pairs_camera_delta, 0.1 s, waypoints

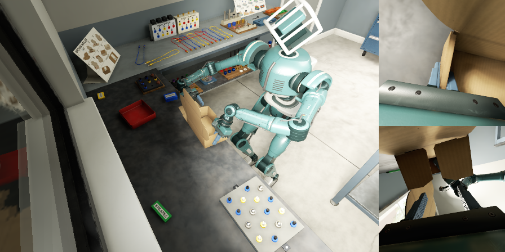R 40 -121 1270, 44 68 -58, 90 -36 26, 70. L 131 83 1167, -37 77 51, -43 -63 64, 9. Base. Camera 1831, -6 -69 -72

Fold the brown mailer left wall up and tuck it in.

R: position x=-12 y=-10 z=+21 rotation rx=+3.3 ry=-0.9 rz=+1.5 grip=-1 | L: position x=+0 y=+3 z=+1 rotation rx=-0.2 ry=-0.3 rz=-0.2 grip=-1 | base forward=+0 left=+0 turn_left=+0.0
